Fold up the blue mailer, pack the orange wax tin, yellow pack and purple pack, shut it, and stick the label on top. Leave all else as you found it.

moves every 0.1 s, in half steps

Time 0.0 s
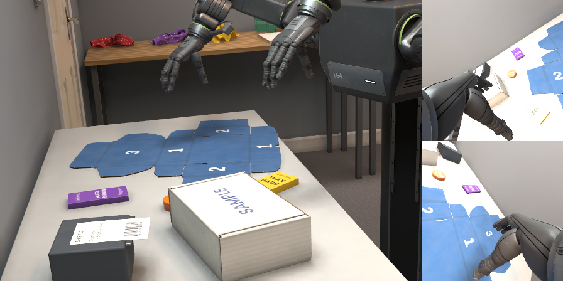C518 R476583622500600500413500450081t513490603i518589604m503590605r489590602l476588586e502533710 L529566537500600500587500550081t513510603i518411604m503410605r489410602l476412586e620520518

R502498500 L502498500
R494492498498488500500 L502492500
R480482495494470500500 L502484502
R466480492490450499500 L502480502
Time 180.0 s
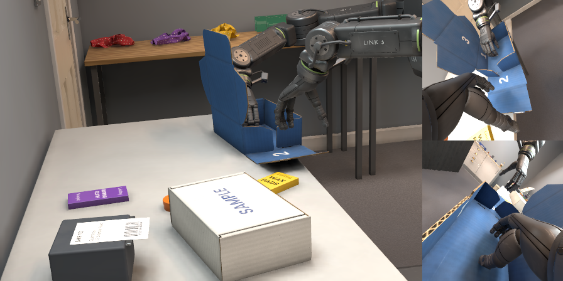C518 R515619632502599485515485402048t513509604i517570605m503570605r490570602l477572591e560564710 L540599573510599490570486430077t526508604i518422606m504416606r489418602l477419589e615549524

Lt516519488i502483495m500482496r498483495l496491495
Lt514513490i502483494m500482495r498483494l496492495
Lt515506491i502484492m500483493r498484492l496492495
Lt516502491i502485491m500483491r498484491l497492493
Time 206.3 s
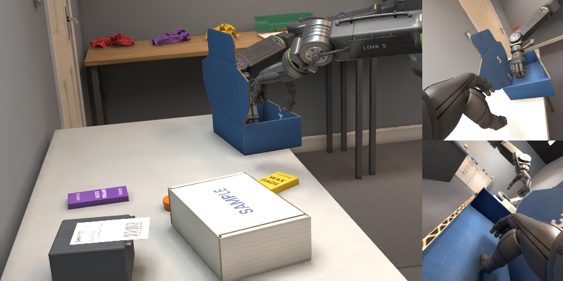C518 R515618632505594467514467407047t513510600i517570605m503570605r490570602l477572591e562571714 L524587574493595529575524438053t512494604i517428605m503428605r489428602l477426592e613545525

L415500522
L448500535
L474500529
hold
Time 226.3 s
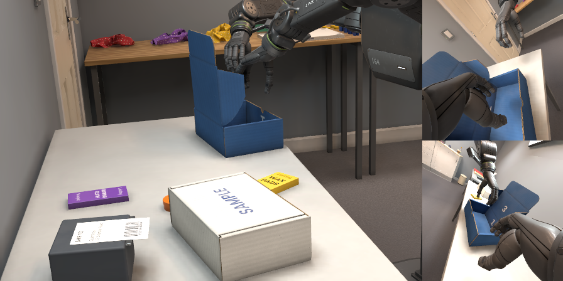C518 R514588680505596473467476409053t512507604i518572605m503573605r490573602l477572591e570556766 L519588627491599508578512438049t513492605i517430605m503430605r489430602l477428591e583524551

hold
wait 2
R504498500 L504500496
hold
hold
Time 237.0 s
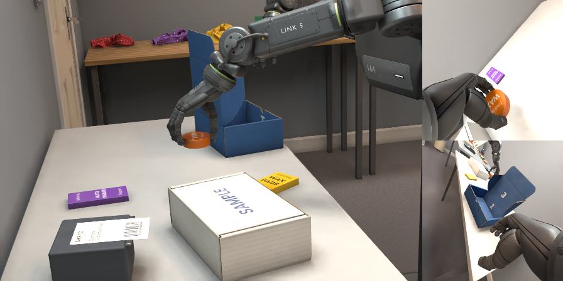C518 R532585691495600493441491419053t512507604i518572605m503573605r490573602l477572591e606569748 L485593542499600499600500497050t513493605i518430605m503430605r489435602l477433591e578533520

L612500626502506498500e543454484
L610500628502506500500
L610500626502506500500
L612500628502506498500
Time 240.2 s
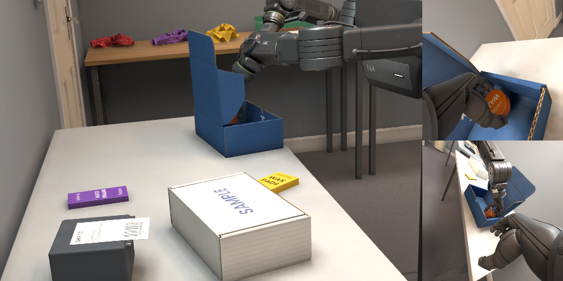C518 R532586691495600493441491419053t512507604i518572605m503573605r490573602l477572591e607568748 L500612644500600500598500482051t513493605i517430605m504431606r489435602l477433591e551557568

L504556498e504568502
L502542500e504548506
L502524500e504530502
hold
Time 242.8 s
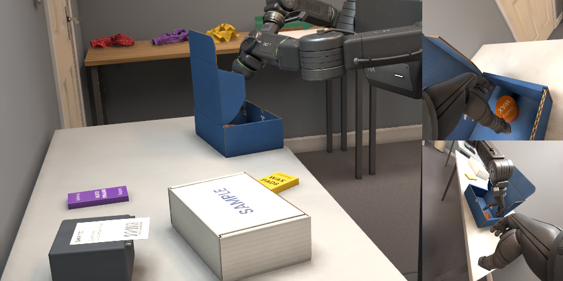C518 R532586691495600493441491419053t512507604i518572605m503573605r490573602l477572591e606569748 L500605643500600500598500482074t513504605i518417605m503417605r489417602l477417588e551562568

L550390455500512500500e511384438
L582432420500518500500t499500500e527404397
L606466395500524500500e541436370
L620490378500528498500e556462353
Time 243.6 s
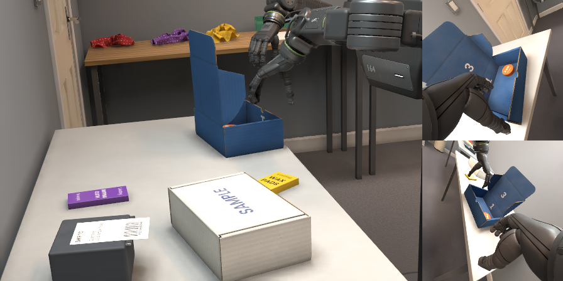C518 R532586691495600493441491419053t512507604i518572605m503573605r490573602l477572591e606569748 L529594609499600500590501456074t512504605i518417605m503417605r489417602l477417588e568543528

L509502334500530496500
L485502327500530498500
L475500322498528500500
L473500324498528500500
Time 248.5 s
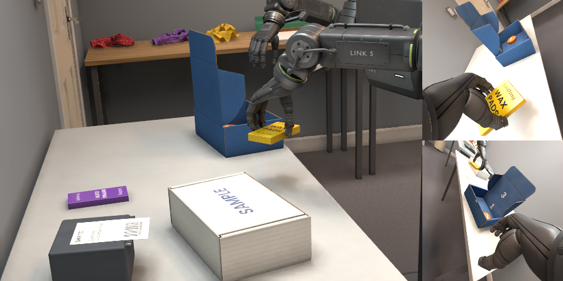C518 R532585691495600493441491419053t512507604i518572605m503573605r490573602l477572591e606569748 L522594549500600500573500431054t513495605i518429605m503429605r490429602l477432592e605551501

L542496652502444500500
L542498656502444500500
L538500656502442500500t498491500
L518498657502442500500
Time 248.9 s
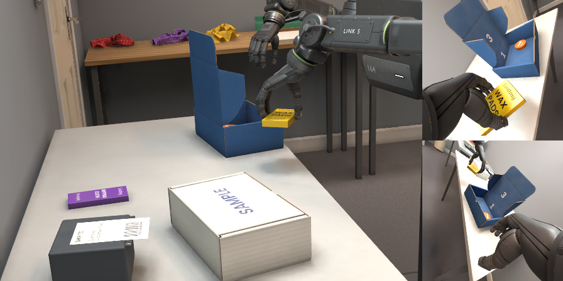C518 R532585691495600493441491419053t512507604i518572605m503573605r490573602l477572591e606569748 L530593577501600499592499460054t513495605i518429605m503429605r490429602l477432592e593546506

L496498658504442502500e352442623
L480498659504444502500e358406659
L472498657502444502500e378386690
L461498644500442502500t501491500m500503500e402412693
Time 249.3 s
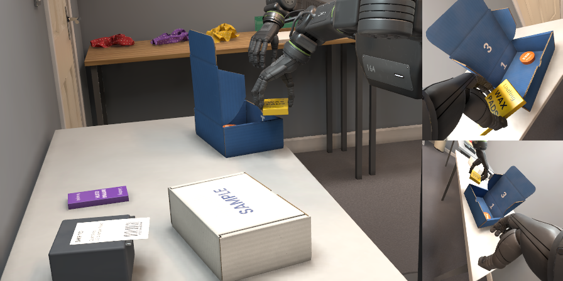C518 R532586691495600493441492419053t512507604i518572605m503573605r490573602l477572591e606569748 L527593603501600500600499492054t512495605i518429605m503429605r490429602l477432592e570534529

L443498625500442502500e423454680
L411498588502442502500e440496647
L387498552502446502500e456518616
L407498521502462500500e472520573
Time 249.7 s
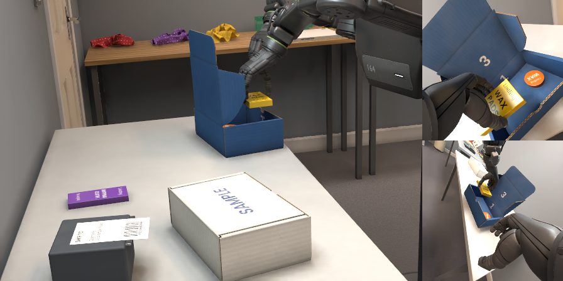C518 R532586691495600493441491419053t512507604i518572605m503573605r490573602l477572591e606569748 L514593620500600499597500524054t512495605i518429605m503429606r490429602l477432592e558529555

L448500507502480500500
L484498499
L498498498502498502500
hold
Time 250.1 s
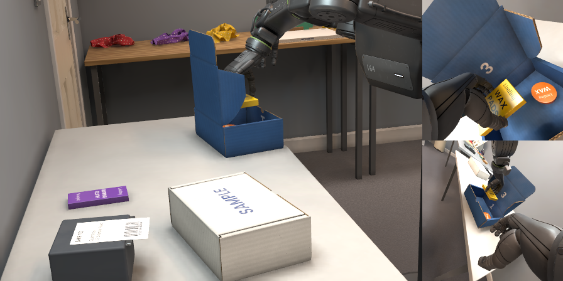C518 R532585691495600493441491419053t512507604i518572605m503573605r490573602l477572591e606569748 L507593621500600500594500533054t512495605i518429605m503429606r490429602l477432592e557530560

hold
L504540500e490532499
L508578500e480568499
L508602500e476590499
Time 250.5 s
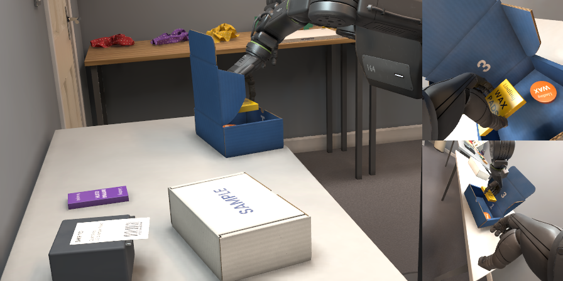C518 R532586691495600493441491419053t512507604i518572605m503573605r490573602l477572591e606569748 L507598622500600500594500533054t512495605i518429605m503429606r490429602l477432592e555534560

L506598498e480588501
L504586498e486578501
L504572498e490568503
L504556500
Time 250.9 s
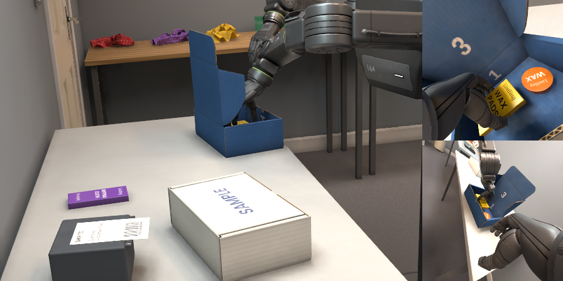C518 R532586691495600493441491419053t512507604i518572605m503573605r490573602l477572591e606569748 L508613622500600500594500533054t512495605i518429605m503429606r490429602l477432592e553548559

L502540498
L502524498
hold
hold
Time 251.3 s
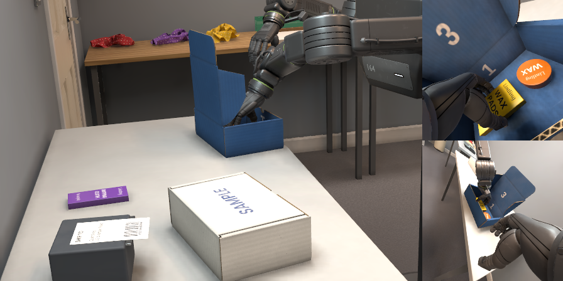C518 R532586691495600493441491419053t512507604i518572605m503573605r490573602l477572591e606569748 L508619621500600500594500533054t512495605i518429605m503429606r490429602l477432592e552552559

hold
R482498459500494500500 Lt501493500i500503500m500502500r499501500
R460498422500486500500 Lt500498500i500501500m500501500r500501500
R444500389500480500500 Lt500501500i500499500m500499500r500499500l500499500
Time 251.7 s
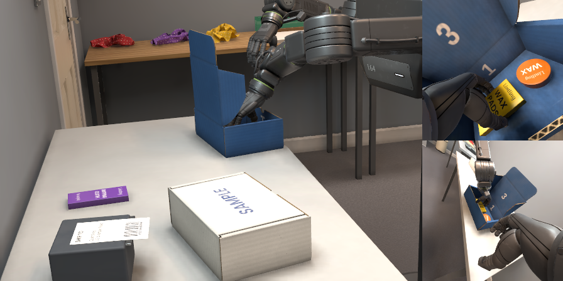C518 R529585686495600493444491418053t512507604i518572605m503573605r490573602l477572591e600566749 L508619622500600500594500533054t513495605i518429605m503429606r489429602l477432592e552552559

R438500379500480500500 Li500499500r501498500l500498500
R438500375500480502500 Lt500502500i500498500m500498500r500497500l500497500
R442498381500480502500 L504496500t500502500i500497500m500497500r500497500
R460498414 L504484500t500506500i500493500m500492500r500493500l500496500
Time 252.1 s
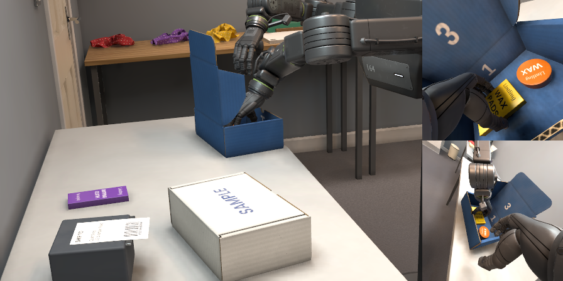C518 R520586669497600493452492412053t512507604i518572605m503573605r490573602l477572591e574558748 L508619621500600500594500533058t513497605i518427605m503427606r490427602l477430592e552552559

L502462500t500507500i500491500m500490500r500490500l500490497e502472502
R495498484 L502414500t500505500e508432500
L508372500i500496500l500493498e518394497
L538362500498508502500e530372496
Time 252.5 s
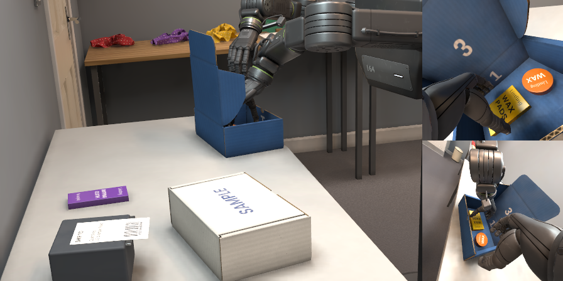C518 R516586661497600493457492410053t512507604i518572605m503573605r490573602l477572591e567557746 L508608622500600500594500533074t513504605i518418606m503417606r490417602l477420589e553543559

L576382500496516502500e544358496
L618418498492526502500l500498499e562348501
L641448485490534501500e576350502
L621474436488538501500e580386454
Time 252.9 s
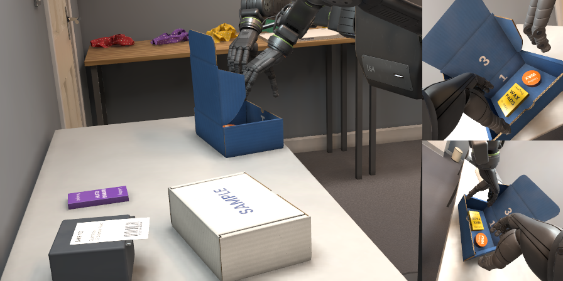C518 R516586661496600492457492410053t512507604i518572605m503573605r490573602l477572591e567557746 L523592622497600497598503521075t513504605i518417606m503417606r490416602l477417589e562519559

L582490380488540499500e582436394
L542498338488540499500e584488338
L517500321490540499500
L497502320490540501500
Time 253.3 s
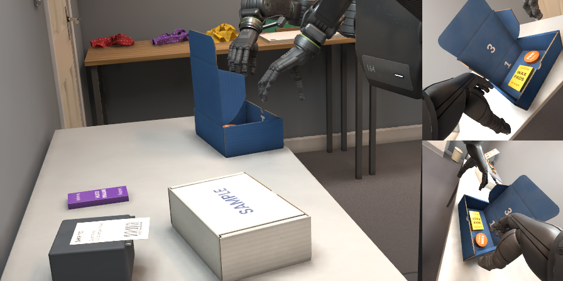C518 R516586661496600492457492410053t512507604i518572605m503573605r490573602l477572591e567557746 L533590599495600492600505498075t513504605i518417606m503417606r490416602l477417588e577512537

L481502323488540501500
L469500326488540503500
L463500326488540503500e620580382
L459500324488540503500e613594398
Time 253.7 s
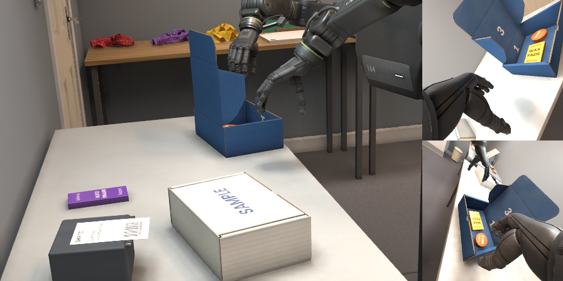C518 R516586661496600492457491410053t512507604i518572605m503573605r490573602l477572591e567557746 L528590570492599488597505475075t513504605i518417606m503417606r490416602l477417588e597522513

L459502322488540503500e596598421
L461502320488540505500
L461500322488540505500
L461498324488540505500
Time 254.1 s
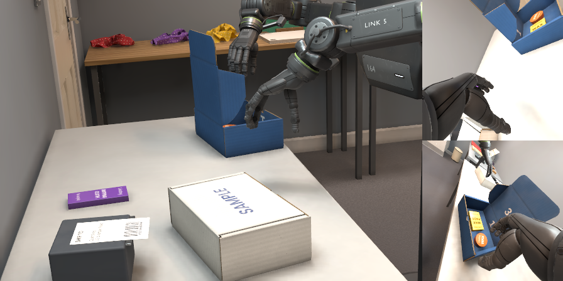C518 R516586660496600492457492410053t512507604i518572605m503573605r490573602l477572591e567557746 L521591541487598484589504454075t513504605i518417606m503417606r490416602l477417588e612536501

L459498324488540505500
L459498324488540505500
L459498324488540505500
L459498324486540505500e439530509
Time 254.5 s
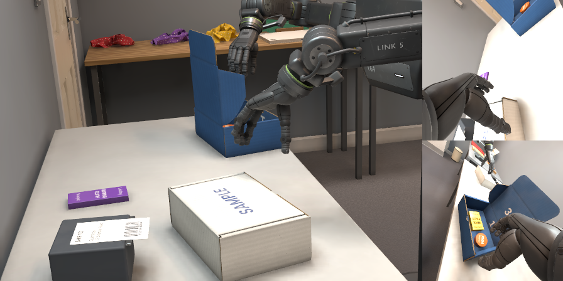C518 R516586661496600493457492410053t512507604i518572605m503573605r490573602l477572591e567557746 L514591511481597482576503435075t513504605i518417606m503417606r490416602l477417588e612543500

L462500336488540505500e419522520
L474498385490530503500e431516520
L485498441
hold
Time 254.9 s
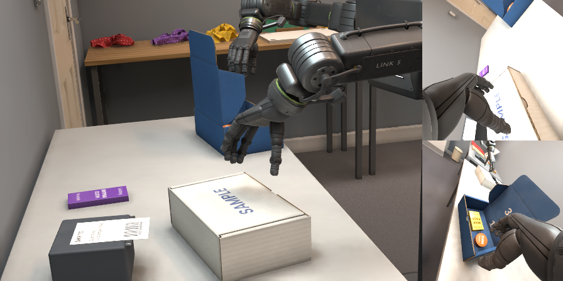C518 R516586660496600493457492410053t512507604i518572605m503573605r490573602l477572591e567557746 L509591490476595482564501423075t513504605i518417606m503417606r490416602l477417588e602547502

hold
hold
L502498502
hold
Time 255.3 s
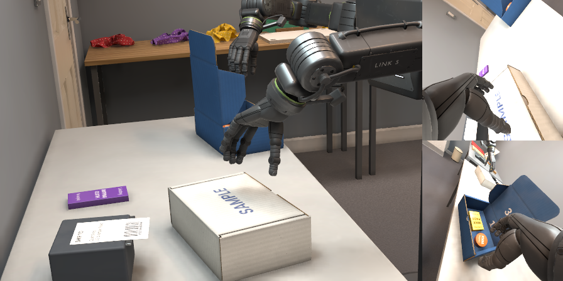C518 R516586661496600493457492410053t512507604i518572605m503573605r490573602l477572591e567557746 L509591489476595481562500422075t513504605i518417606m503417606r490416602l477417588e601547502

hold
R500500502
hold
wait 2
B500500499
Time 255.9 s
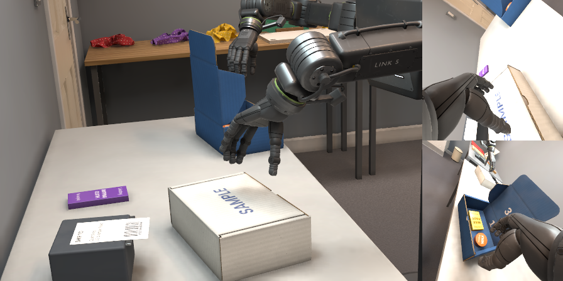C518 R516586661496600493456492410053t512507604i518572605m503573605r490573602l477572591e567557746 L509591489476595481562500422075t513504605i518417606m503417606r490416602l477417588e601547502

B503503492
B507507479
B513512464
B518516450
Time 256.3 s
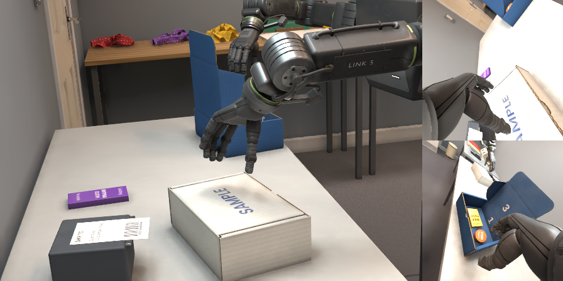C518 R516586665496600493450492414053t512507604i518572605m503573605r490573602l477572591e572557746 L497590494475595482557500418075t513504605i518417606m503417606r490416602l477417588e592547501

B523519439
B526522430
B528523425
B528524424
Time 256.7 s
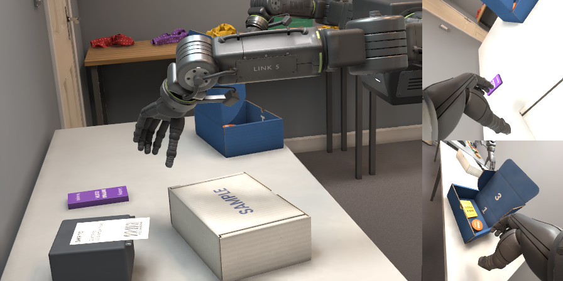C518 R517586673495600494436492424053t512507604i518572605m503573605r490573602l477572591e588557743 L468591508472595487541500409075t513504605i518417606m503417606r490416602l477417588e561547498

B527523426
B525521431
B522518440
B518515452
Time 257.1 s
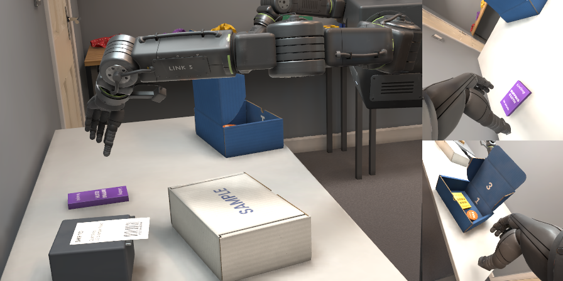C518 R521586683493600495421492439053t512507604i518572605m503573605r490573602l477572591e604557737 L438591533470595493521500402075t513504605i518417606m503417606r490416602l477417588e529546502

B512511466
B506506481
hold
hold
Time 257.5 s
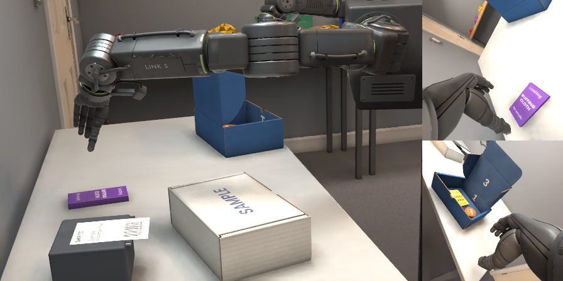C518 R522586685493600495418492443053t512507604i518572605m503573605r490573602l477572591e610557734 L432590539470595495516500401075t513504605i518417606m503417606r490416602l477417588e519546505

hold
hold
hold
hold
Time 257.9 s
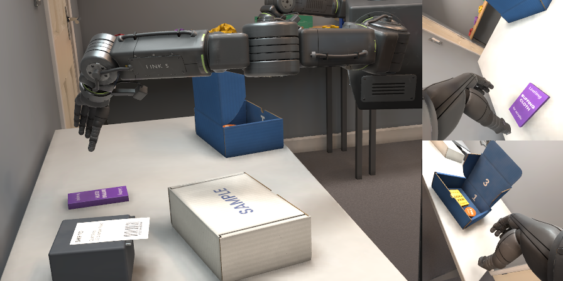C518 R522586685493600495418492443053t512507604i518572605m503573605r490573602l477572591e609557734 L432591539470595495516500401075t513504605i518417606m503417606r490416602l477417588e519547505

hold
L502524504503494486500
L498552508505490472500
L498580508505490472500
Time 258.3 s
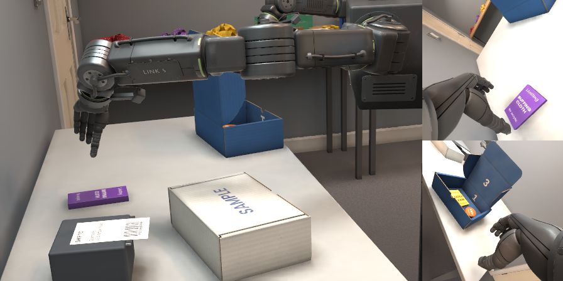C518 R522586685493600495418492443053t512507604i518572605m503573605r490573602l477572591e609557734 L432595540478598496519500402075t513504605i518417606m503417606r490416602l477417588e517548507

L498594504
L502588500
L504574498
L504548498
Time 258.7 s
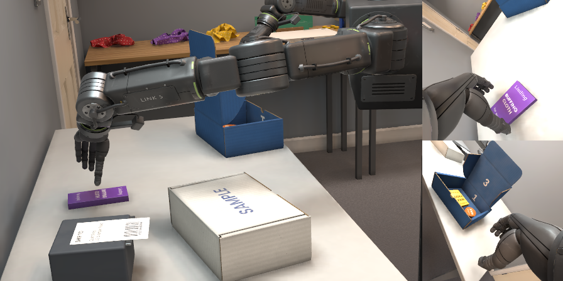C518 R522586685493600495418492443053t512507604i518572605m503573605r490573602l477572591e609557734 L432610540483599496521500402075t513504605i518417606m503417606r490416602l477417588e514555511

hold
hold
hold
hold
L500508500500494500500e498498502
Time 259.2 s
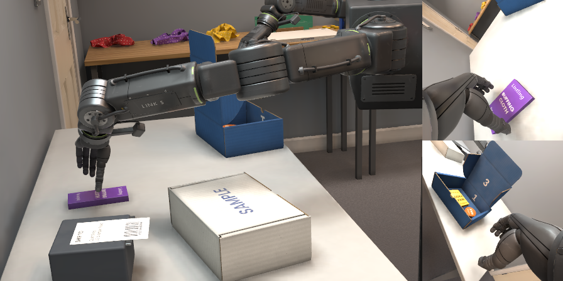C518 R522586685493600495418492443053t512507604i518572605m503573605r490573602l477572591e609557734 L432612540483598496521500402075t513504605i518417606m503417606r490416602l477417588e514556511

L498518500500490500500e498502502
L498528500e500504504
L500532498
L502530498
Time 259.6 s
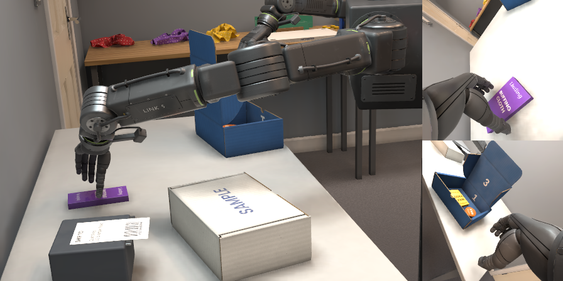C518 R522586685493600495418492443053t512507604i518572605m503573605r490573602l477572591e609557734 L431616540483598495525500403075t513504605i518417606m503417606r490416602l477417588e514557511

L502528500
L502520500
hold
hold
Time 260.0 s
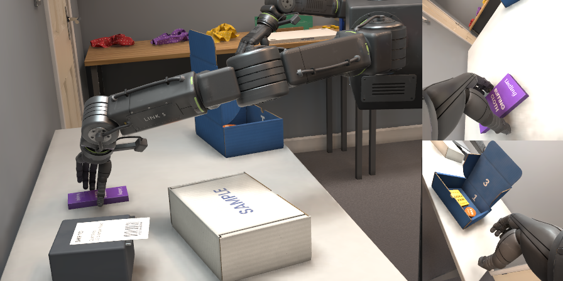C518 R522586685493600495418492443053t512507604i518572605m503573605r490573602l477572591e609557734 L431620540483599496525500403075t513504605i518417606m503417606r490416602l477417588e513559512

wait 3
Lt500498500i500502500m500502500r500503500l500499500
Lt500492500i500507500m500507500r500509500l500504502
Lt500489500i500511500m500511500r500512500l500507503
Lt500490500i500510500m500511500r500512500l500510504
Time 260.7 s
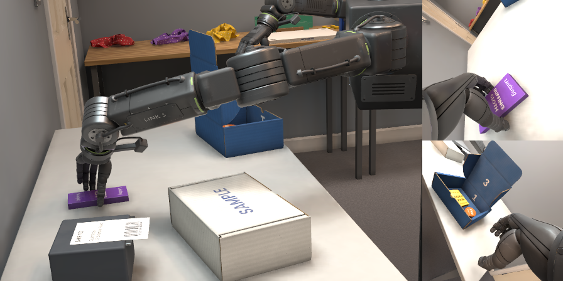C518 R522586685493600495418492443053t512507604i518572605m503573605r490573602l477572591e609557734 L431620540483598495525500403066t513500605i518422606m503421606r490422602l477418589e513559512

Lt500490500i500510500m500512500r500510500l500511502
Lt500499500i500498500m500499500r500502500l500505501
Lt500494500i500499500m500498499l500502500
Lt500491500i499500500m500498499
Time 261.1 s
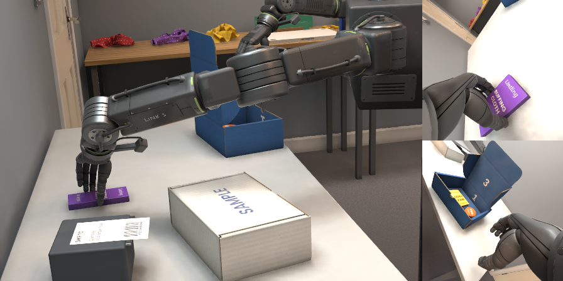C518 R522586685493600495418492443053t512507604i518572605m503573605r490573602l477572591e609557734 L431620540483598495525500403056t513496605i518428606m503427606r490430602l477429592e514559512

Li500502500m500501499
Lt499492500i500505500m500504500l500502500
hold
hold
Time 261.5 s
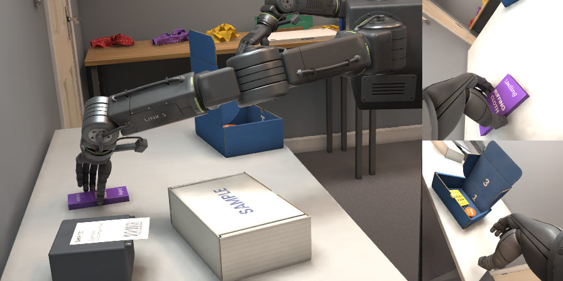C518 R522586685493600495418492443053t512507604i518572605m503573605r490573602l477572591e609557734 L431620540483598495525500403054t513493605i518427606m503427605r489429602l477430592e514559512

hold
hold
L502498502
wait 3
L502486500
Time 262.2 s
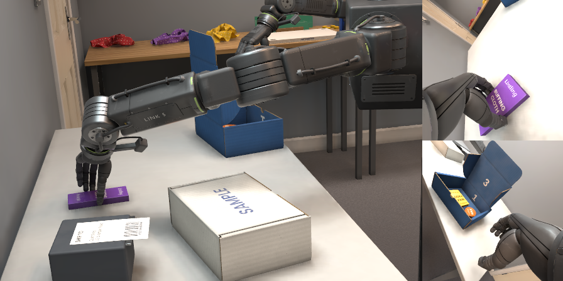C518 R522586685493600495418492443053t512507604i518572605m503573605r490573602l477572591e609557734 L431620540483598495525500403054t513493605i518427606m503427605r489429602l477430592e513559512

L502466500
L502430500
L504398500
L504372498
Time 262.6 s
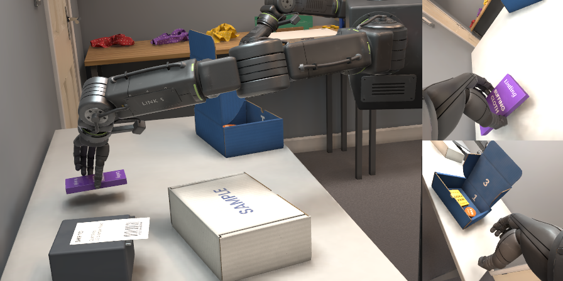C518 R522586685493600495418492443053t512507604i518572605m503573605r490573602l477572591e609557734 L431608540483598495525500403054t513493605i518427606m503426605r490429602l477430592e514555510

L506368498500496500500e512438493
L524398497500478500500
L546438494500460500500
L565472491500444500500
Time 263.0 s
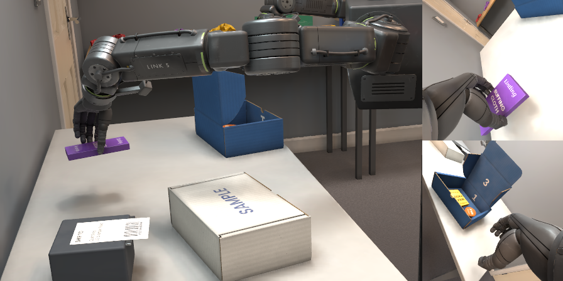C518 R522586685493600495418492443053t512507604i518572605m503573605r490573602l477572591e609557734 L435593539484598492538499408054t512493605i518427606m503426605r490429602l477430592e519546505

L575486492502438500500
L576490494502436500500
L576490496502436500500
L574490496502436498500e564504453
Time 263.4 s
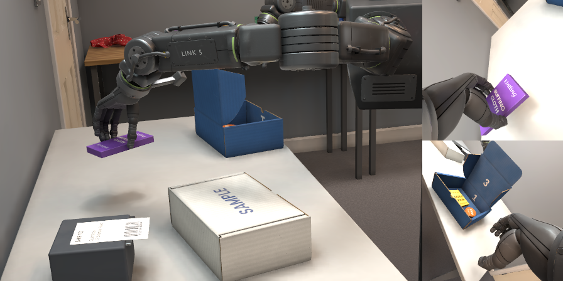C518 R522586685493600495418492443053t512507604i518572605m503573605r490573602l477572591e609557734 L446591538486598488565499424054t512493605i518427606m503426605r490429602l477430592e533542493

L574490496502436498500e554520461
L572490494502434500500
L571490492500434500500
L571488490500434502500
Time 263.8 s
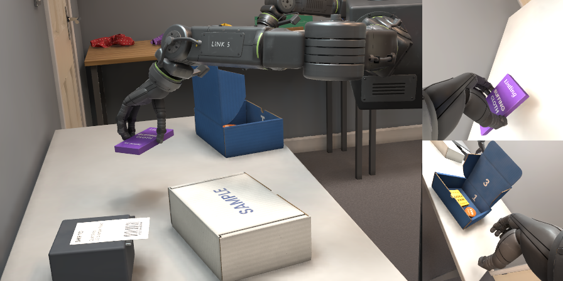C518 R522586685493600495418492443053t512507604i518572605m503573605r490573602l477572591e609557734 L460590537492598484590500457054t512493605i518427606m503426605r490429602l477430592e542546487

L573490490500434500500
L573490492500434500500
L569492492500436498500
L548492494500454498500
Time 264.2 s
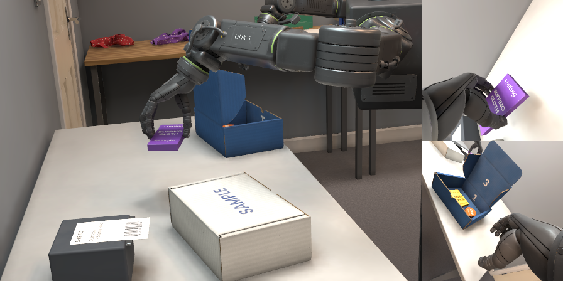C518 R522586685493600495418492443053t512507604i518572605m503573605r490573602l477572591e609557734 L470588536497598483599501489054t512493605i518427606m503426605r490429602l477430592e546548485

hold
L510498499
hold
hold
hold
